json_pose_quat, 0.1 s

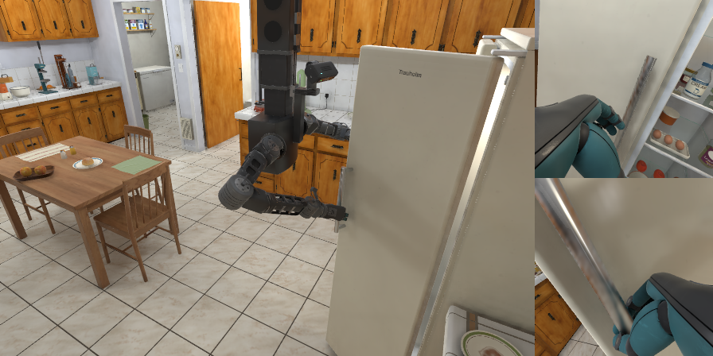R 370 -152 1022, -2 84 -55, 100 2 0, 2, tips 15 38 123, 22 50 124, 3 59 125, -13 62 122. L 599 147 1138, 39 -67 -62, -87 -50 -1, 89, tips 15 5 125, 21 -99 125, 4 -99 125, -12 -99 122. Base. Camera 571 -1420 1824, -36 81 -45, 91 41 0
{"right": {"position": [0.370, -0.152, 1.022], "rotation": [0.339, -0.614, -0.630, -0.333], "gripper": 0.002, "thumb": [0.015, 0.038, 0.123], "index": [0.022, 0.050, 0.124], "middle": [0.003, 0.059, 0.125], "ring": [-0.013, 0.062, 0.122]}, "left": {"position": [0.599, 0.147, 1.138], "rotation": [0.213, 0.778, -0.454, 0.377], "gripper": 0.089, "thumb": [0.015, 0.005, 0.125], "index": [0.021, -0.099, 0.125], "middle": [0.004, -0.099, 0.125], "ring": [-0.012, -0.099, 0.122]}, "base": [0.000, 0.000, 0.000]}

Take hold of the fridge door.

{"right": {"position": [0.344, -0.203, 1.023], "rotation": [0.358, -0.575, -0.667, -0.312], "gripper": 0.000, "thumb": [0.022, 0.065, 0.110], "index": [0.020, 0.039, 0.118], "middle": [0.005, 0.049, 0.120], "ring": [-0.012, 0.057, 0.120]}, "left": {"position": [0.592, 0.108, 1.152], "rotation": [0.222, 0.768, -0.471, 0.372]}}
